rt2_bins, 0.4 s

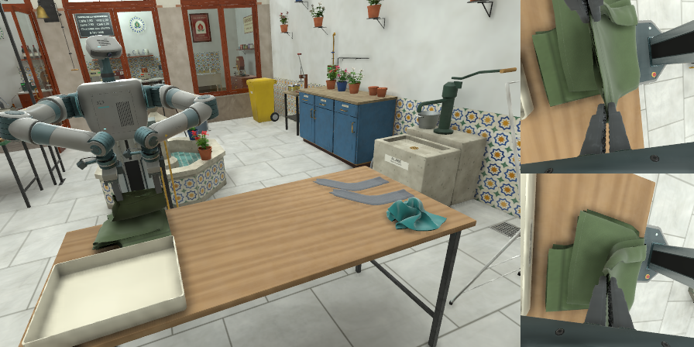R 592 -25 201, -30 0 -95, -95 0 30, 5. L 590 129 198, -30 0 -95, -95 1 30, 6. Base. Camera 1851 146 728, -87 31 -39, 36 93 -7

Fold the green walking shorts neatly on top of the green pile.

0 143 127 111 129 129 128 255 141 128 111 129 128 128 242 128 128 128
